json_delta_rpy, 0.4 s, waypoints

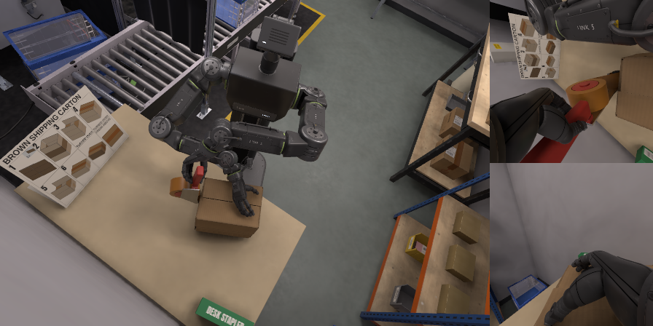R 499 91 984, 13 79 -60, 98 -1 19, 81, tips 19 -8 103, 18 90 104, 3 89 105, -11 90 102, -24 88 86. L 535 -137 1128, 74 20 -64, 15 88 45, 13, tips 24 -28 103, 15 -57 106, 4 -50 105, -10 -43 100, -23 -47 91. Base. Camera 899 -39 1972, -50 5 -87, -21 96 18

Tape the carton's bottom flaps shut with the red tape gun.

{"right": {"position": {"x": 1.4, "y": 0.0, "z": -5.0}, "rotation": {"roll": -0.3, "pitch": 0.2, "yaw": 0.0}, "thumb": {"thumb_x": -8.3, "thumb_y": 2.1, "thumb_z": -0.2}, "index": {"index_x": 0.5, "index_y": -0.9, "index_z": 0.0}, "middle": {"middle_x": -0.2, "middle_y": 0.0, "middle_z": 0.1}, "ring": {"ring_x": -3.9, "ring_y": -2.0, "ring_z": 0.7}, "little": {"little_x": -1.0, "little_y": 0.6, "little_z": -0.6}}, "left": {"position": {"x": 5.2, "y": 7.9, "z": 3.7}, "rotation": {"roll": 3.7, "pitch": 0.7, "yaw": 0.1}, "grip": 0.00, "thumb": {"thumb_x": -12.2, "thumb_y": -36.3, "thumb_z": -22.7}, "index": {"index_x": 1.6, "index_y": 30.8, "index_z": -14.1}, "middle": {"middle_x": 0.1, "middle_y": 9.8, "middle_z": -4.2}, "ring": {"ring_x": 0.0, "ring_y": 0.1, "ring_z": 0.0}, "little": {"little_x": 0.0, "little_y": -0.1, "little_z": 0.0}}}
